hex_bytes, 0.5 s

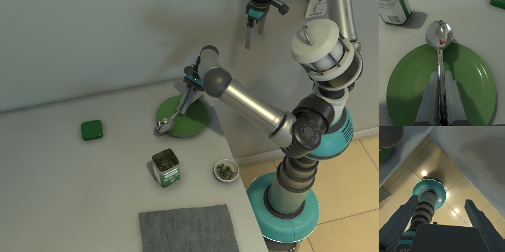R 224 904 1030, 0 100 0, 57 0 82, 80. L -39 1113 874, -46 69 -56, -78 0 63, 10. Camera 1160, -1 81 58, 100 1 0

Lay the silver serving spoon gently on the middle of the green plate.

8008008008008008000007F07B4862800800800FF4
